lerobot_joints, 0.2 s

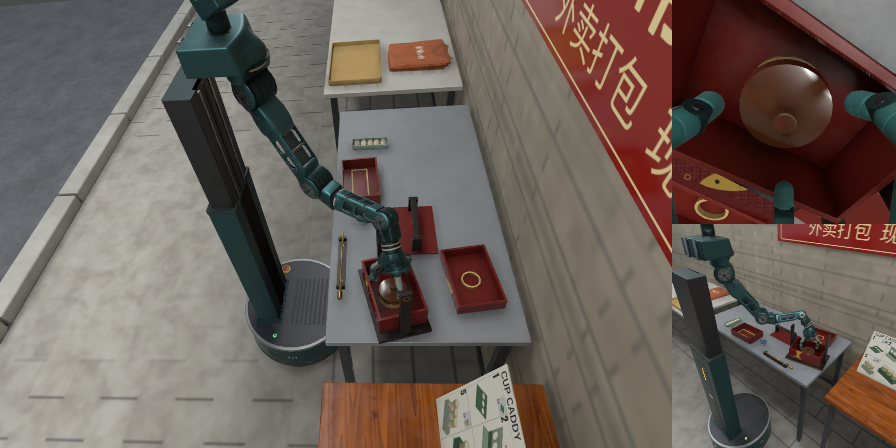R joints 33 27 65 -28 -62 -132, 481 -316 917, 3 -1 -100, -28 96 -2, 104, tips 0 -60 152, 53 30 152, -52 30 153. Torso joints 825. Base. Camera 459 -1098 2121, -12 65 -75, 99 7 -10
{"j1.pos": 33.2, "j2.pos": 26.9, "j3.pos": 65.4, "j4.pos": -28.2, "j5.pos": -61.6, "j6.pos": -131.9, "grip.pos": 70, "thumb_x.pos": 0.0, "thumb_y.pos": -60.1, "thumb_z.pos": 152.3, "index_x.pos": 52.6, "index_y.pos": 30.4, "index_z.pos": 152.5, "middle_x.pos": -52.1, "middle_y.pos": 30.1, "middle_z.pos": 152.7, "t1.pos": 824.9, "forward.pos": 0.0, "left.pos": 0.0, "turn_left.pos": 0.0}

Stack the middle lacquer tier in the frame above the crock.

{"j1.pos": 29.1, "j2.pos": 23.9, "j3.pos": 75.4, "j4.pos": -25.9, "j5.pos": -62.0, "j6.pos": -137.0, "grip.pos": 70, "thumb_x.pos": 0.0, "thumb_y.pos": -60.3, "thumb_z.pos": 152.3, "index_x.pos": 53.1, "index_y.pos": 30.6, "index_z.pos": 152.4, "middle_x.pos": -52.9, "middle_y.pos": 30.5, "middle_z.pos": 152.7, "t1.pos": 824.9, "forward.pos": 0.2, "left.pos": 0.0, "turn_left.pos": 0.0}
